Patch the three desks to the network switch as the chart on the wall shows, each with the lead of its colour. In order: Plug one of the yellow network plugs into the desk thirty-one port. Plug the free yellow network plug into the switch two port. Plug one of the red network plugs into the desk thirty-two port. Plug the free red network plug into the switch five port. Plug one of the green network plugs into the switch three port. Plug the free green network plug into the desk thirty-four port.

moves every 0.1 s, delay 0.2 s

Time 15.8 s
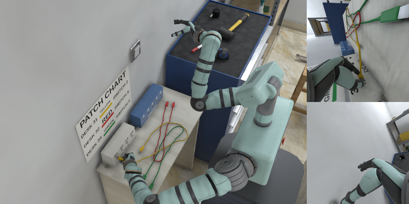C550 R523738568404521518517497598080t513490603i518589604m503590605e552796505 L457865470432564536454500411003t514471604i513449605m505462553e499796378

L497499502
hold
hold
hold
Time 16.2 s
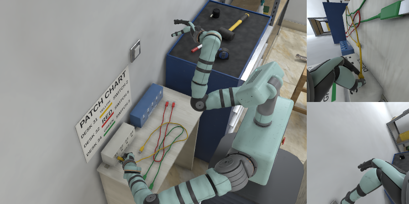C550 R523738568404521518517497598080t513490603i518589604m503590605e552796505 L456866470432564536454500411003t514471604i513449605m505462553e499797379

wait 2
L498498501t500481493i504520492m500500501
Lt502470485i506530484
L497497501t502468482i507533481
L496497501t502468482m500500499
L495498502
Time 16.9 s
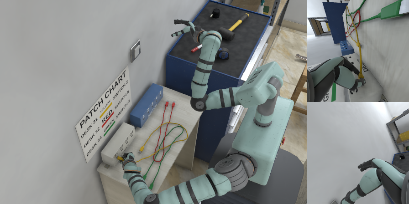C550 R523738568404521518517497598080t513490603i518589604m503590605e552796505 L456865470432564536454500411002t514470604i513449605m505462554e499797379

L494498502
L493498503t502470483
L491498503
L491498503
